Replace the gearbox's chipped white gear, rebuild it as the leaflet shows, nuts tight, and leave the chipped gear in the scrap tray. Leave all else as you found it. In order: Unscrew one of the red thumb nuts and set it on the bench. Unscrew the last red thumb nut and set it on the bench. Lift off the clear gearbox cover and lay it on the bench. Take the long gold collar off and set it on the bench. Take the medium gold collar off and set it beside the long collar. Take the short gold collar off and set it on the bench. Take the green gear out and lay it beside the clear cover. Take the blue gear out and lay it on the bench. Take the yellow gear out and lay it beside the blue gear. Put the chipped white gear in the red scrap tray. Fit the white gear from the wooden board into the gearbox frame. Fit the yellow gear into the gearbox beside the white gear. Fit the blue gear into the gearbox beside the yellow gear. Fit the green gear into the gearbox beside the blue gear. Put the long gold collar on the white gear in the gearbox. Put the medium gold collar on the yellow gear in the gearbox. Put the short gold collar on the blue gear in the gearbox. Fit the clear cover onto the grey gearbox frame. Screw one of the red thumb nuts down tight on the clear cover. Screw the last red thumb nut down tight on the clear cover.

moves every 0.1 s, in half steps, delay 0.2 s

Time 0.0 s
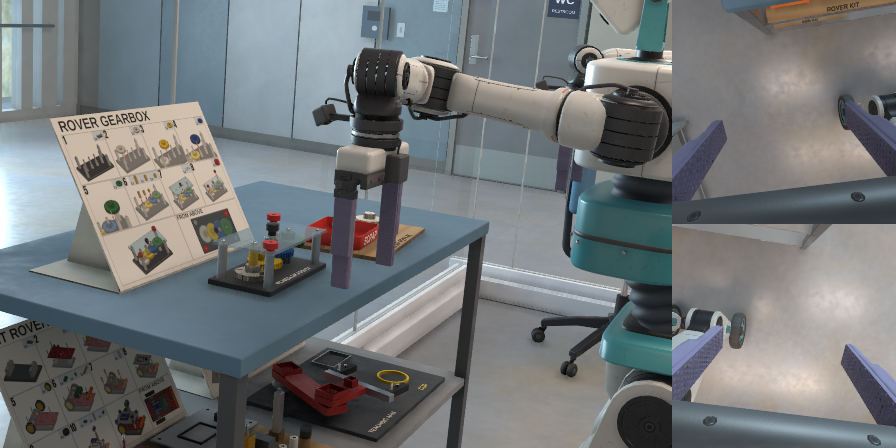C513 R632591768500600500546500589128e707524763 L515591565500600500546500589128e539532636

hold
B499500503
B497500512
B494500525
L501500498 B491500537
R498500499 L502500496 B489499547
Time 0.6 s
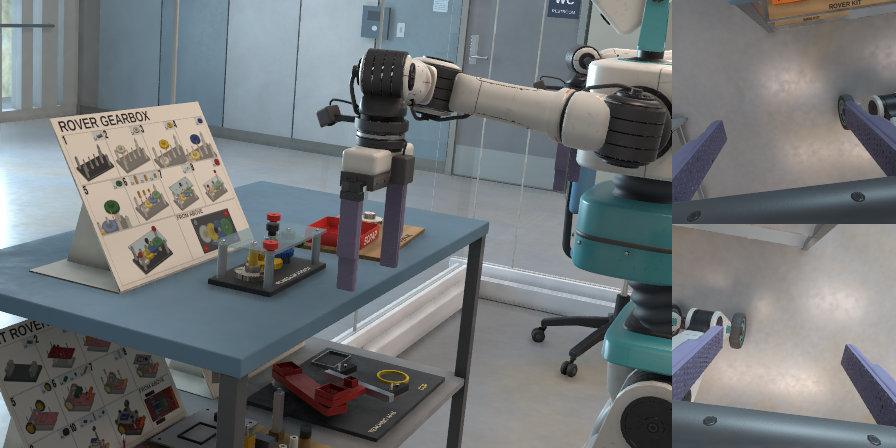C513 R630591767500600500543500590128e706524764 L518591561500600500543500590128e539532634

R498500499 B486499556
B484499564
L501500498 B483499569
B483499573
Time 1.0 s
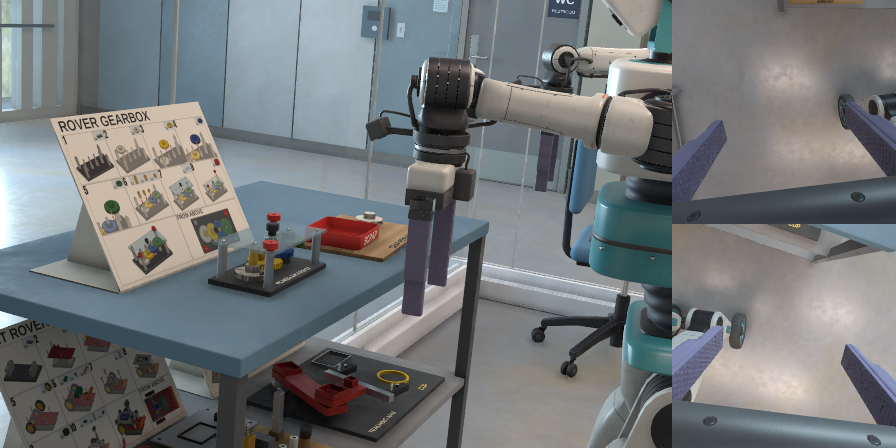C513 R616592761500600500529500596128e693524770 L537591541500600500529500596128e546532617

R498500499 B482499575
B482499574
B483499572
B484499567
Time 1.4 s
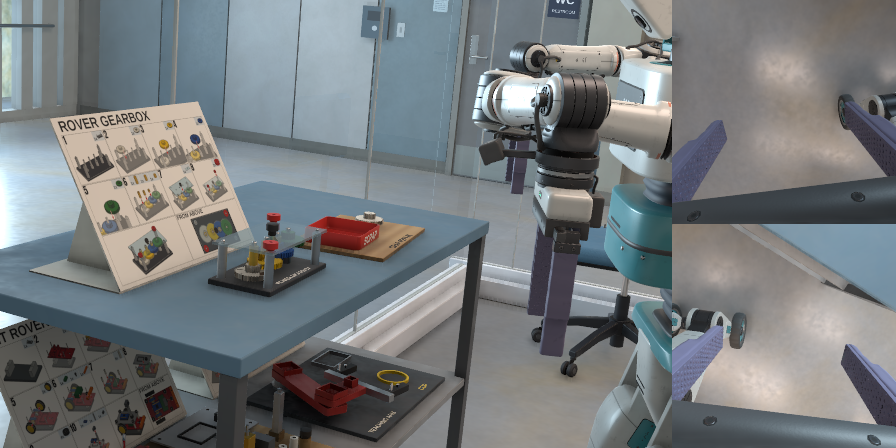C513 R597591749500600500506500600128e671524775 L571591516500600500506500600128e562532593

B485499561
B487499553
R501500503 B490499543
L499500502 B492500532
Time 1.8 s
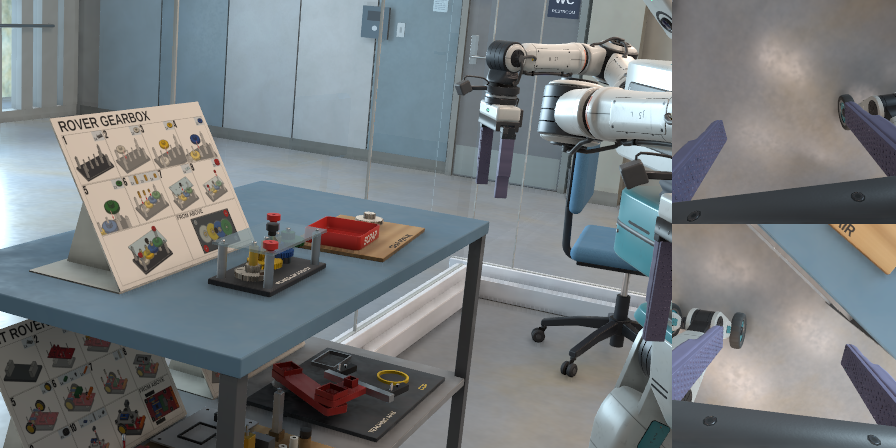C513 R584591735500600500486500599128e649524775 L605591502500600500486500599128e581532575

L497500501 B495500521
R502500501 L497500501 B498500509
B505500502
B515500500
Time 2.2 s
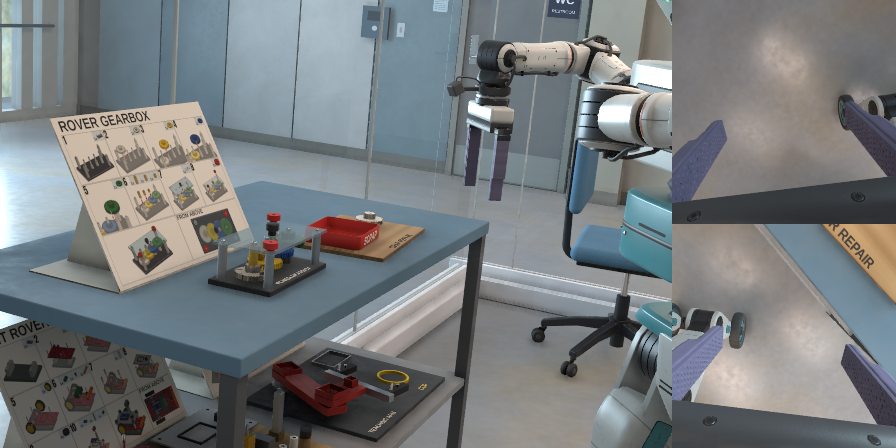C513 R579591728500600500478500597128e639524774 L620591498500600500477500597128e592532567

B527500502
B538500503
B547500504
B554500504
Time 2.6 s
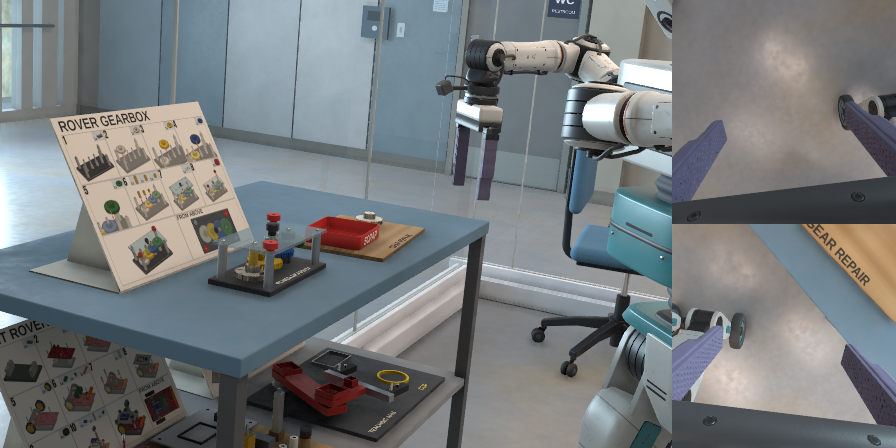C513 R571591726500600500477500597128e633524772 L613591496500600500477500597128e586532566

B560500504
B563501504
B564501505
B562500505
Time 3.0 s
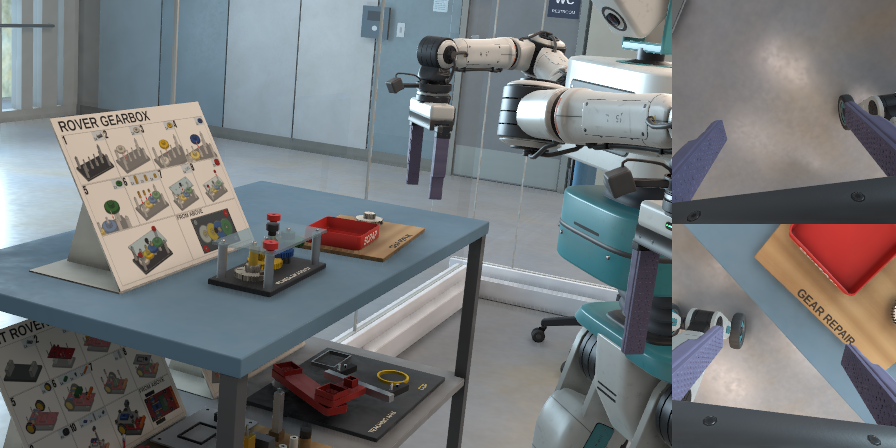C513 R545591720500600500476500597128e609524766 L590591490500600500476500597128e564532559

L500500500 B559500504
B553500504
B546500504
B537500503
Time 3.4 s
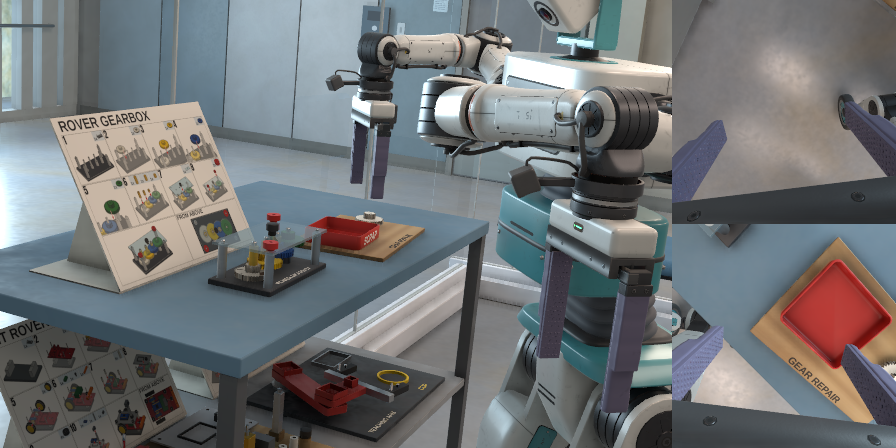C513 R518591711500600500475500597128e580524759 L565591482500600500475500597128e539532551

B527500502
B516500501
hold
hold
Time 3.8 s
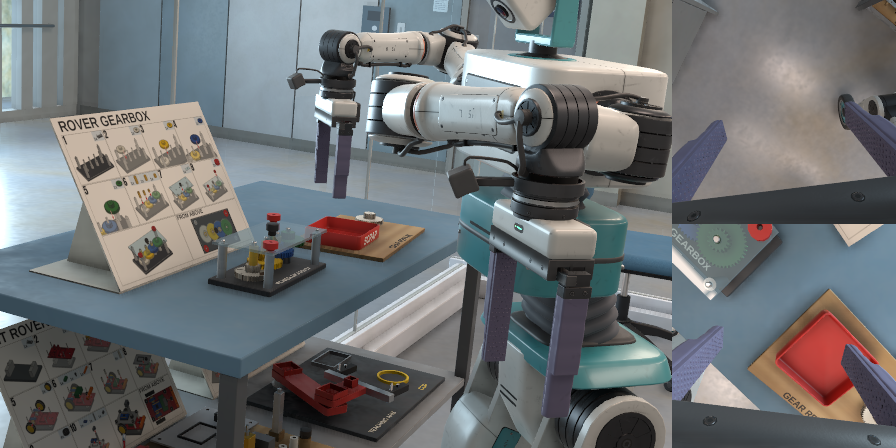C513 R502591707500600500474500597128e562524754 L552591478500600500474500597128e523532546

R501490494500512500460 B500500500
R495484484500528500460
R485490468500556500460
R484496453500584500460
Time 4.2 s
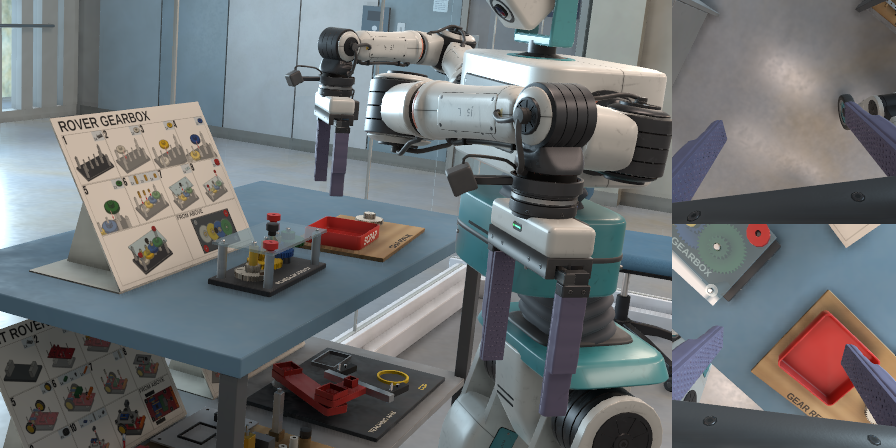C513 R502590706500600500480500598126e560524754 L552591478500600500474500597128e521532546

R481500445500596500460
R479502444500600500460
R480500442500604500460
R479500440499606502461
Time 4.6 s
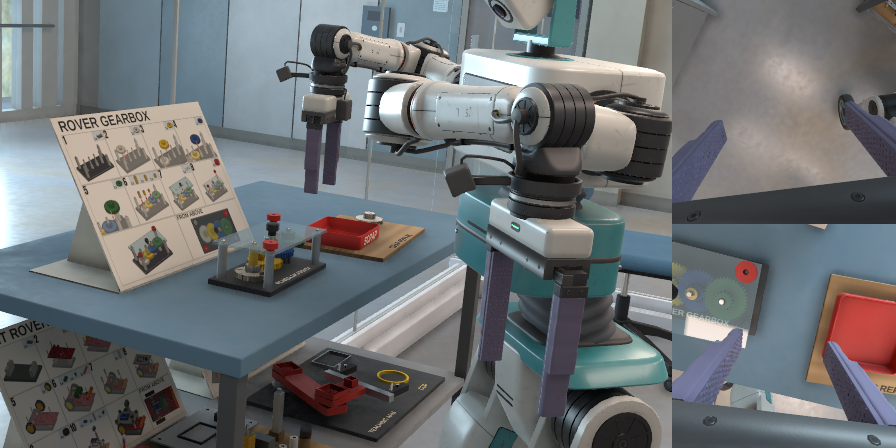C513 R498589695500600500542500591084e547532753 L551591478500600500474500597128e521532546

R477500441499608502500e423552462
R479500442498608499500e429536459
R479500440498606499500e437512461
R479500440500606500500e444492464
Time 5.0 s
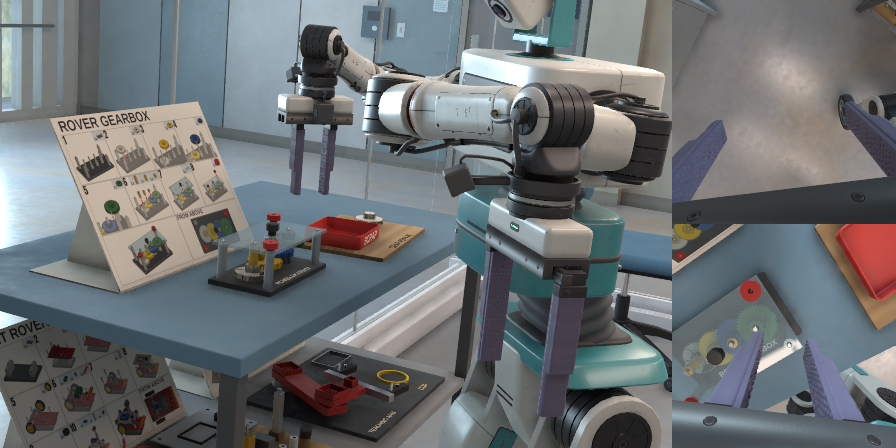C513 R493589682500600500595500532035e528546746 L551591478500600500474500597128e521532546

R479500440499606502500e450482463
R481500441499606502500e451480459
R481500441499608502500e455480461
R479500442499608502500e458478460
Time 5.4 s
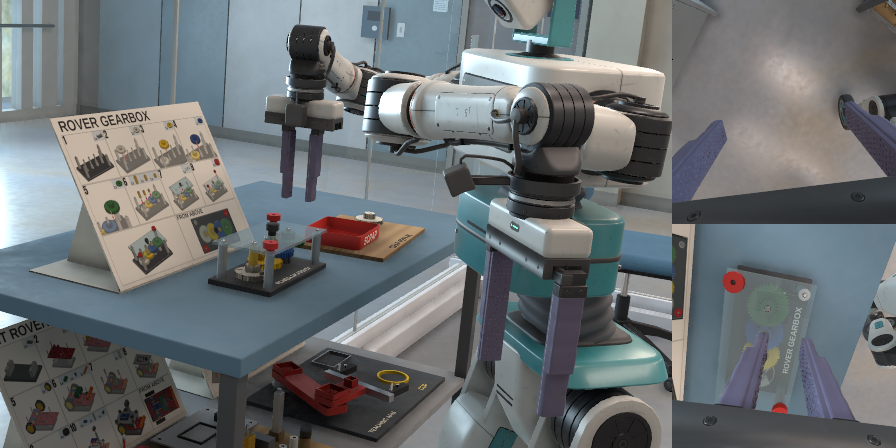C513 R489589669500600500588500453034e515546736 L551591478500600500474500597128e521532546

R479500442498606499500e460482456
R479500440498606499500e460488452
R481500441499606502500e465480455
R481498441499606502500e468480454
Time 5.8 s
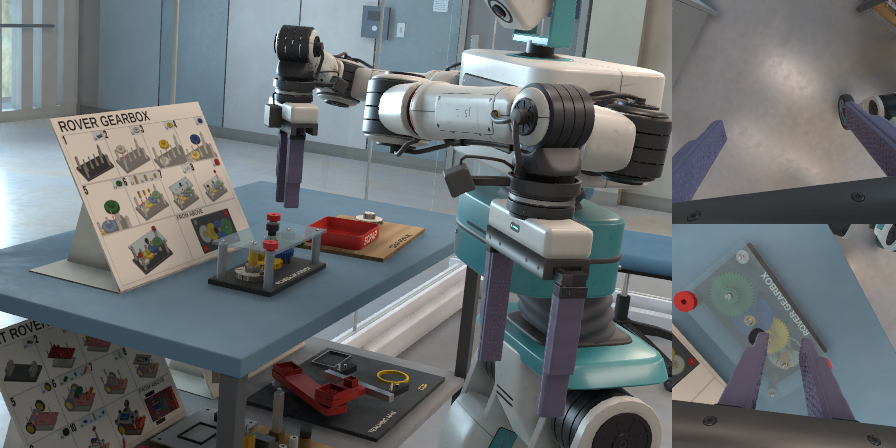C513 R484589656501600500526500403034e505542726 L551591478500600500474500597128e521532546

R479498444499602502500e469488452
R481502450500594500500e472498454
R487508464499570502500e486498470
R494514481499544502500
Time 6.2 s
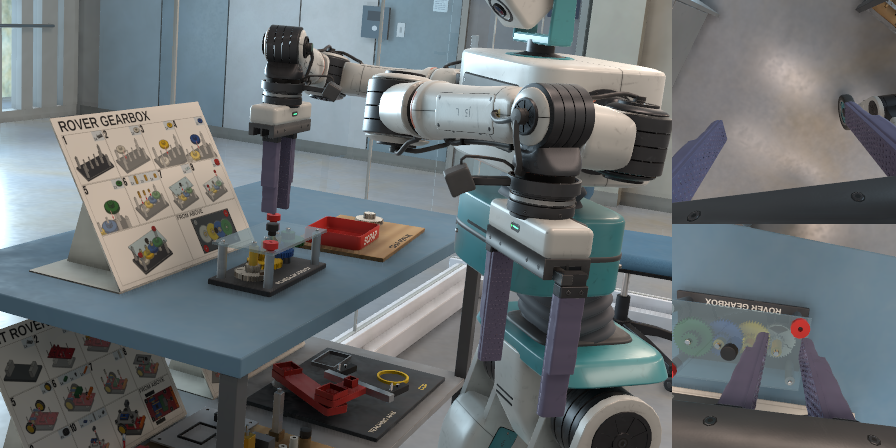C513 R480589643500600500450500413034e497538715 L551591478500600500474500597128e521532546

R498510495500522500500
hold
R500500500
hold
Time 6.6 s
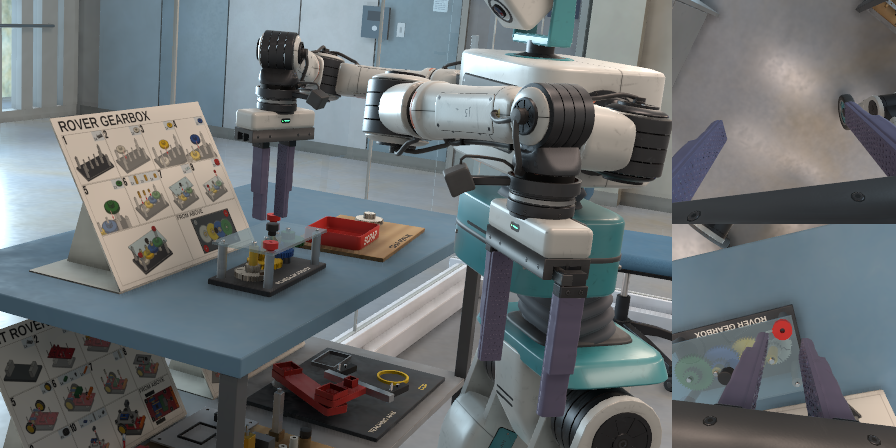C513 R479591639500600501427501432034e495538711 L551591478500600500474500597128e521532546

R500500500
R504510500
R509524500
R509542500
R504554500
R500546500497500501500
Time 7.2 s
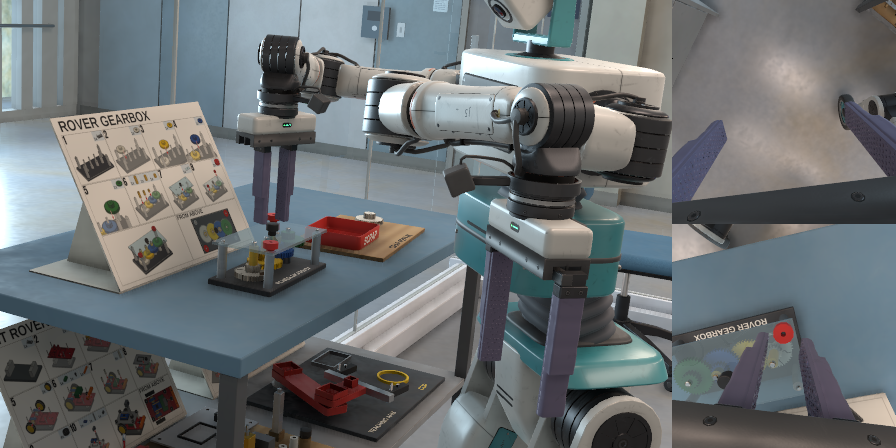C513 R480593639500600500427500432034e495540711 L551591478500600500474500597128e521532546

R500532500
R500516500
hold
hold
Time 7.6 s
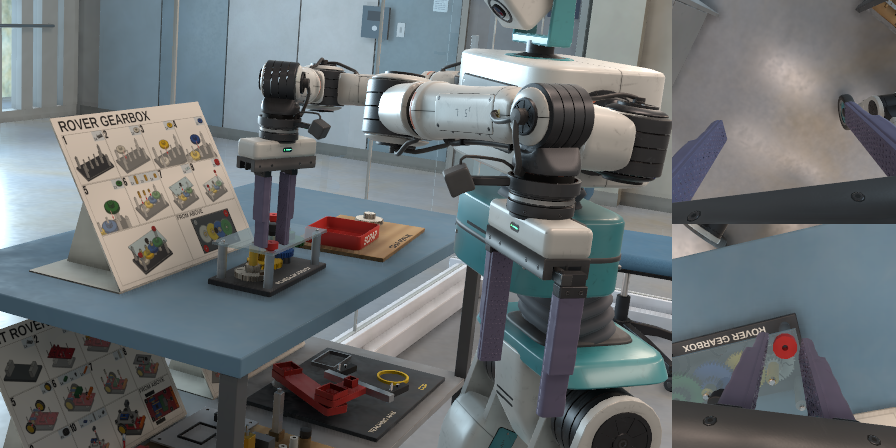C513 R480603639500600500427500432034e496544712 L551591478500600500474500597128e521532546

R500500500500500500466
hold
hold
hold
hold
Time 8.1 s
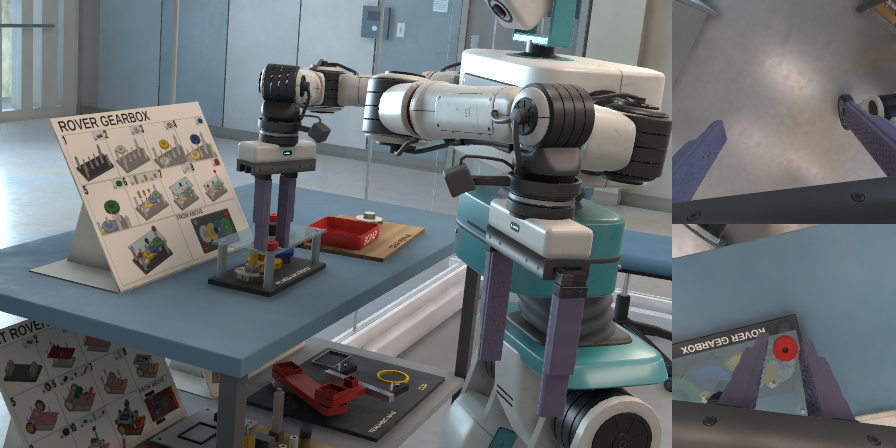C513 R480604639500600500427500432030e496544712 L551591478500600500474500597128e521532546

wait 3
R502498501503450499500
R502498501503402499500
R502498501500386500500
R502498501500384500500
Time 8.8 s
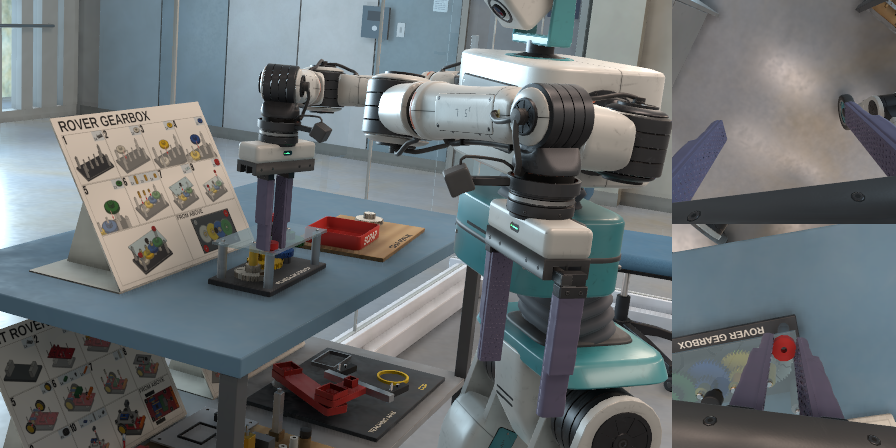C513 R480604639500600500438499421023e496544712 L551591478500600500474500597128e521532546

R502498501502384501500
R502498501502386501500
R502498501502384501500e500494500
R502498501500384500500
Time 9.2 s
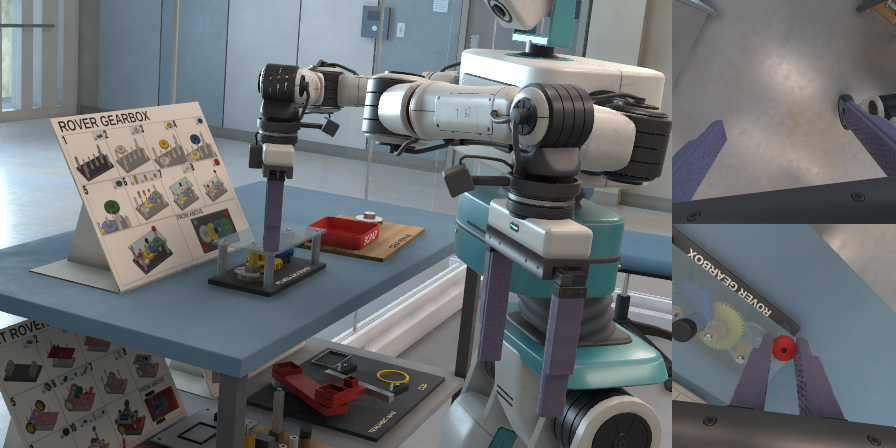C513 R480604639500600499521500402023e496544712 L551591478500600500474500597128e521532546

R502498501500384500500
R502498501502384501500
R502498501502386501500
R502498501500386500500
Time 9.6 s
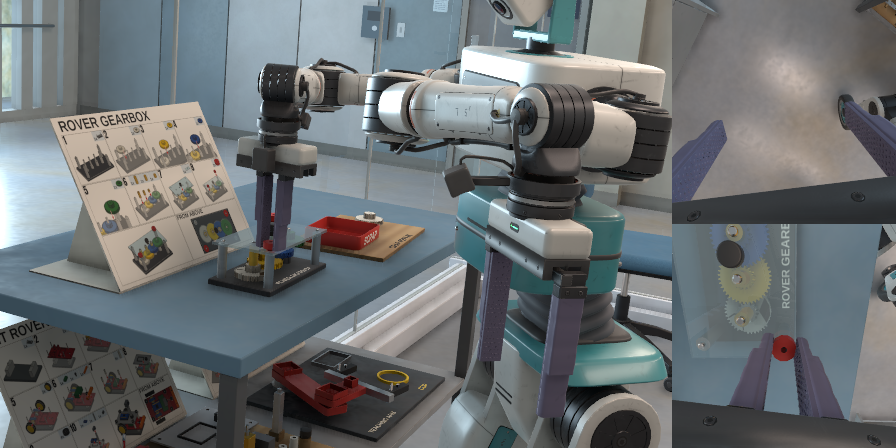C513 R480604639500600499589500454023e496544712 L551591478500600500474500597128e521532546

R502498501500384500500e498490499
R502498501500384500500
R503498499500384500500
R503498499499384502500
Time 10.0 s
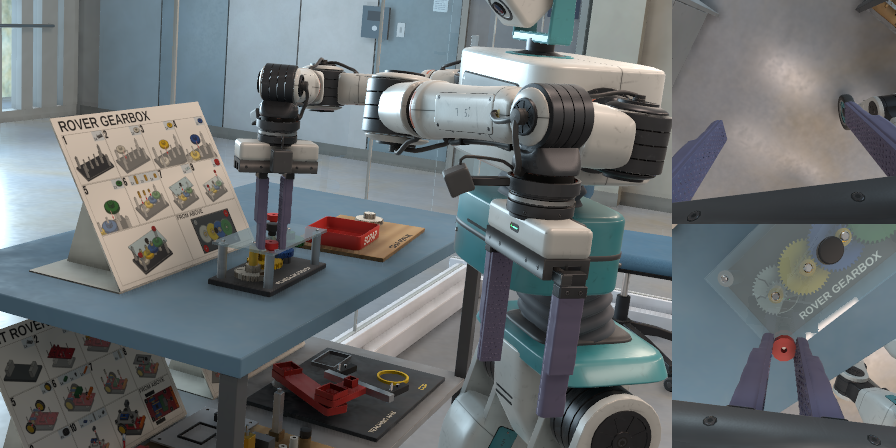C513 R480604639500600500592500540023e496543712 L551591478500600500474500597128e521532546

R502498501499384502500
R502498501500384500500
R502498501500384500500
R502498501499384502500e502494501
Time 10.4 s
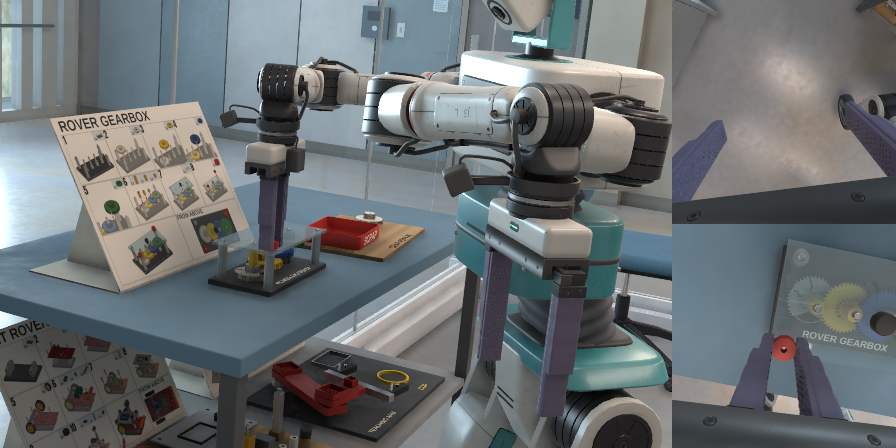C513 R480604639500600500527500596023e496543712 L551591478500600500474500597128e521533546

R502498501499386502500
R502498501500390500511
R502498501500416500500
R502498501500456500500
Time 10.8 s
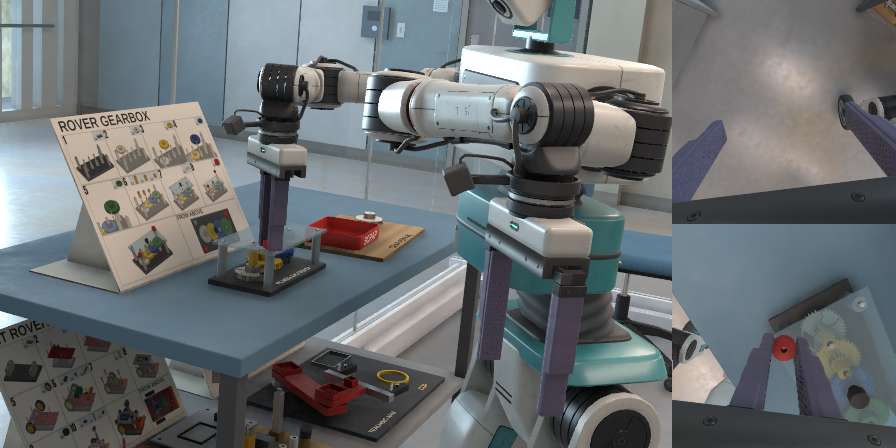C513 R480604639500600500443500582023e496542712 L551591478500600500474500597128e521531546

R502498501500524500500
R500500500500586500500
R500502500500612500500
R500500500500616500500e499494502
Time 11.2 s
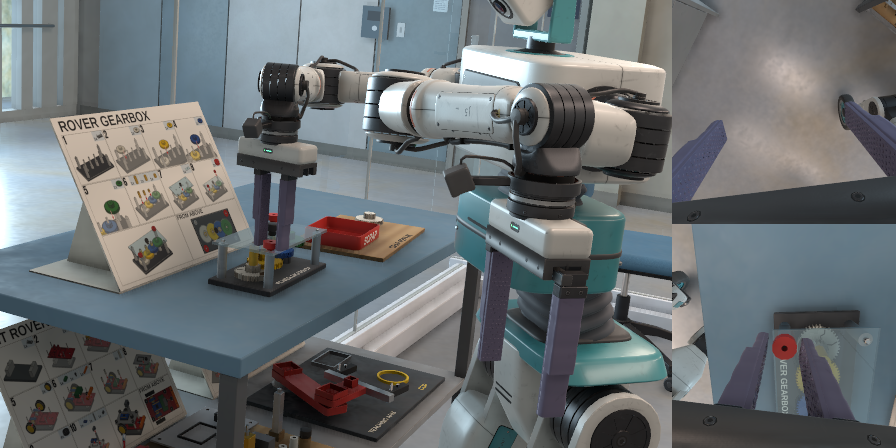C513 R480603639500600500422500563034e496543712 L551591478500600500474500597128e521532546

R500500500500616500500
R500498500500616500500
R500498500500616500500
R500502500498616499500
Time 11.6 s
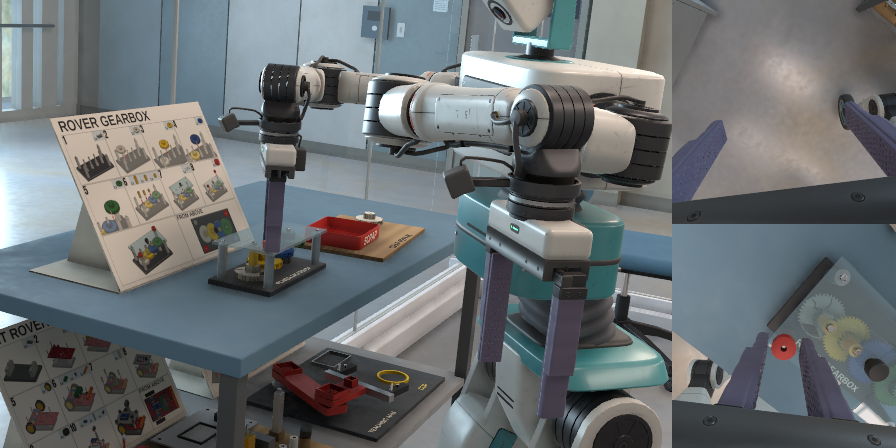C513 R480604639500600500498500600034e496543712 L551591478500600500474500597128e521533546

R500502500498618499500
R500500500500618500500
R500500500500616500500
R500500500500616500500e500496500
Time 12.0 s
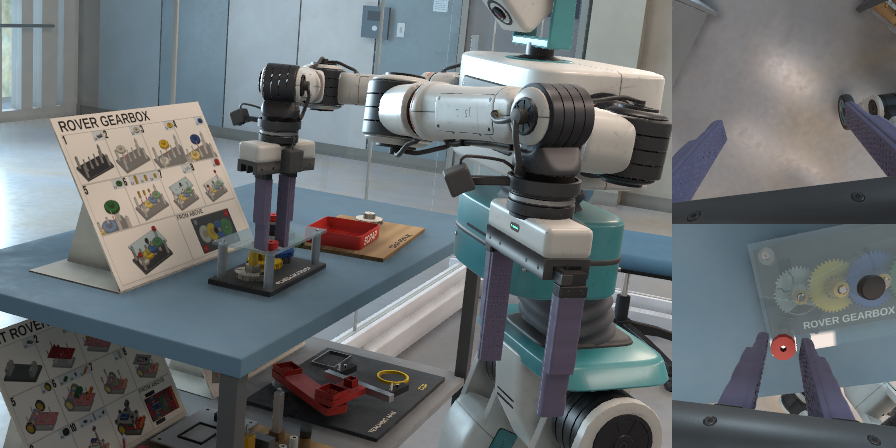C513 R480604639500600500577500564034e496543712 L551591478500600500474500597128e521533546

R500500500500616500500
R500500500498616499500
R500500500498616499500
R500500500500616500500
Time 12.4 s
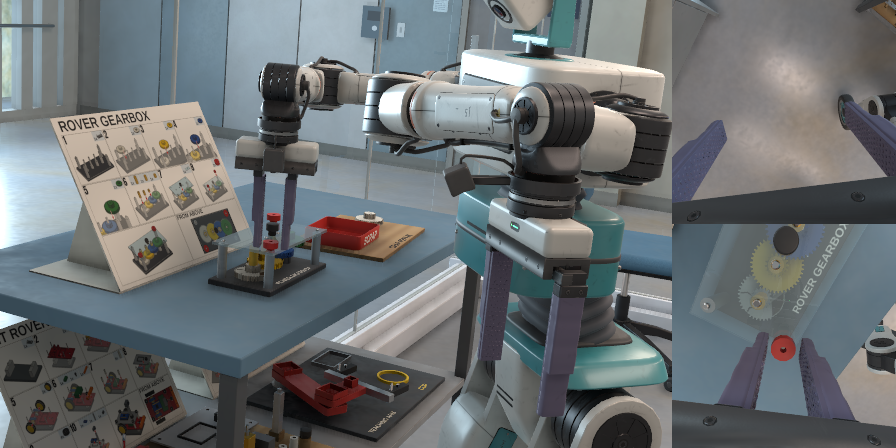C513 R480603639500600500598500481034e496543712 L551591478500600500474500597128e521532546

R500500500500616500500
R501500498500616500500
R500500500500616500500e499496497
R500500500500616500500
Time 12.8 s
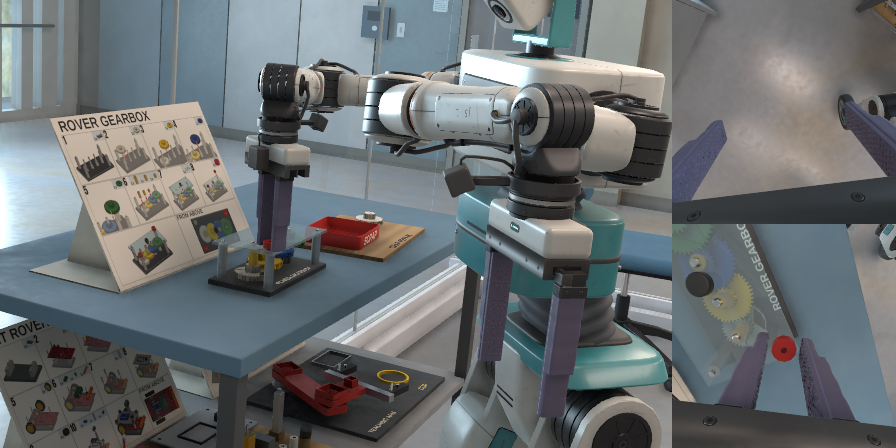C513 R480604639500600500546500411034e496544712 L551591478500600500474500597128e521532546

R500500500500616500500
R500500500500616500500
R500500500500616500500
R500500500500612500466e500500500
